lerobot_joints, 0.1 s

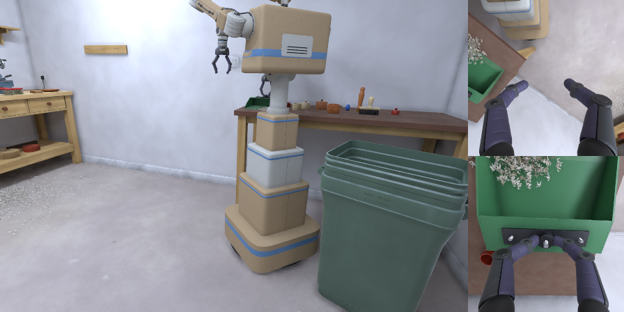R joints 98 15 -126 78 -56 15 109, 445 -203 952, -1 3 -100, 70 72 1, 19, tips 0 -18 145, 0 17 146. L joints 123 24 -116 112 -69 24 85, 361 199 1113, 0 1 -100, 1 100 1, 60, tips 0 39 146, 0 -38 147. Torso joints 616. Base. Camera -1212 881 1116, 85 -42 -32, -44 -90 2
{"right_j1.pos": 98.0, "right_j2.pos": 15.2, "right_j3.pos": -125.9, "right_j4.pos": 78.4, "right_j5.pos": -56.5, "right_j6.pos": 15.1, "right_j7.pos": 109.4, "right_grip.pos": 15, "right_thumb_x.pos": 0.0, "right_thumb_y.pos": -18.0, "right_thumb_z.pos": 144.9, "right_index_x.pos": 0.0, "right_index_y.pos": 17.4, "right_index_z.pos": 146.1, "left_j1.pos": 123.3, "left_j2.pos": 23.8, "left_j3.pos": -115.5, "left_j4.pos": 111.9, "left_j5.pos": -68.8, "left_j6.pos": 23.7, "left_j7.pos": 85.4, "left_grip.pos": 48, "left_thumb_x.pos": 0.0, "left_thumb_y.pos": 38.6, "left_thumb_z.pos": 145.9, "left_index_x.pos": 0.0, "left_index_y.pos": -38.1, "left_index_z.pos": 146.5, "t1.pos": 616.3, "forward.pos": 0.0, "left.pos": 0.0, "turn_left.pos": 0.0}

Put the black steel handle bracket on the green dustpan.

{"right_j1.pos": 98.0, "right_j2.pos": 15.2, "right_j3.pos": -125.9, "right_j4.pos": 78.3, "right_j5.pos": -56.5, "right_j6.pos": 15.1, "right_j7.pos": 109.3, "right_grip.pos": 3, "right_thumb_x.pos": 0.0, "right_thumb_y.pos": -19.0, "right_thumb_z.pos": 144.9, "right_index_x.pos": 0.0, "right_index_y.pos": 16.4, "right_index_z.pos": 146.1, "left_j1.pos": 123.3, "left_j2.pos": 23.7, "left_j3.pos": -115.6, "left_j4.pos": 111.9, "left_j5.pos": -68.8, "left_j6.pos": 23.7, "left_j7.pos": 85.3, "left_grip.pos": 48, "left_thumb_x.pos": 0.0, "left_thumb_y.pos": 38.8, "left_thumb_z.pos": 145.9, "left_index_x.pos": 0.0, "left_index_y.pos": -38.4, "left_index_z.pos": 146.6, "t1.pos": 616.3, "forward.pos": 0.0, "left.pos": 0.0, "turn_left.pos": 0.0}
